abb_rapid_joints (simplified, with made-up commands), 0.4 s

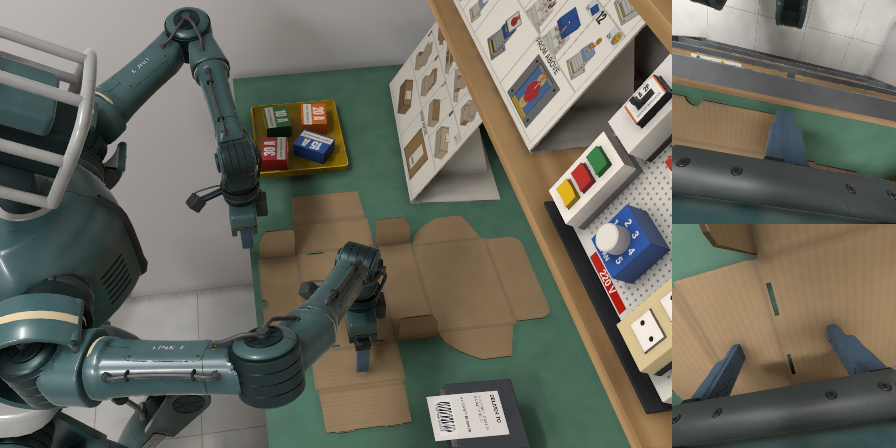R joints 102 18 -116 84 104 -69 62, 503 -75 835, 2 0 -100, 2 100 0, 96. L joints 108 48 -113 132 93 -75 80, 327 160 871, 1 -1 -100, 2 100 -1, 0. Torso joints 316. Base. Camera 344 -842 1946, 11 69 -72, 99 -15 0
T_ROB_R: MoveAbsJ [101.5,18.5,-116.2,83.8,103.6,-68.9,61.7], v10, fine, tool0;
T_ROB_R: g_MoveTo 96.0;
T_ROB_L: MoveAbsJ [108.0,47.7,-112.6,131.7,92.9,-74.9,80.3], v10, fine, tool0;
T_ROB_L: g_MoveTo 0.0;
Set_torso [316.1];
Set_base [0.0,0.0,0.0];

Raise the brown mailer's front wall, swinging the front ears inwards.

T_ROB_R: MoveAbsJ [99.5,18.1,-117.2,82.8,102.7,-67.1,61.4], v30, fine, tool0;
T_ROB_R: g_MoveTo 96.1;
T_ROB_L: MoveAbsJ [110.7,45.8,-110.3,123.2,99.5,-77.5,72.8], v150, fine, tool0;
Set_torso [315.3];
Set_base [-0.1,0.0,0.0];
